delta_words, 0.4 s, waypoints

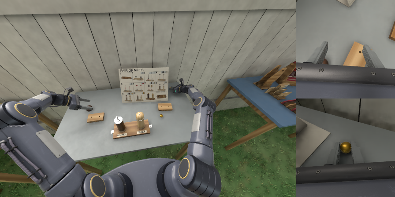R 239 679 781, -55 50 67, 78 0 63, 23. L -440 571 470, 60 71 37, 54 -1 -84, 77. Base. Camera 697, 0 73 68, 100 0 0

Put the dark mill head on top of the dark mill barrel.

R left 1 down 1 close 23 L left 86 down 60 away 34 ccw 6 B500500500
